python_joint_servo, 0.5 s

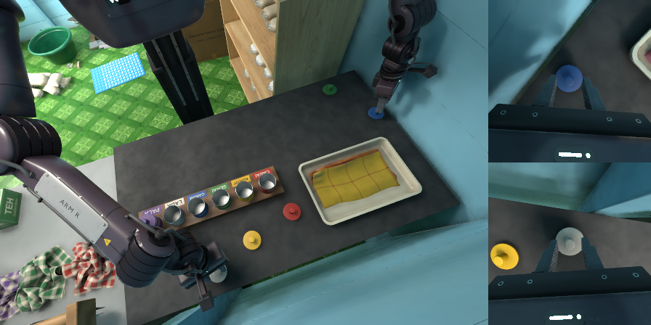R joints 58 16 -75 48 -56 -29 98, 623 -116 49, 24 3 -97, 15 -99 1, 36. L joints 43 86 -85 81 -34 -3 117, 370 605 58, 21 13 -97, 52 -86 0, 39. Torso joints 816. Base. Camera 654 14 693, -41 10 -91, 40 91 -8
right.servo_j([1.017, 0.281, -1.309, 0.842, -0.982, -0.501, 1.712])
right.gripper.move(0.036)
left.servo_j([0.743, 1.502, -1.490, 1.406, -0.599, -0.059, 2.040])
left.gripper.move(0.039)
torso.move(0.816)
base.move(0.000, 0.000, 0.000)

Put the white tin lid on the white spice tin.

right.servo_j([0.996, 0.254, -1.322, 0.778, -0.926, -0.473, 1.660])
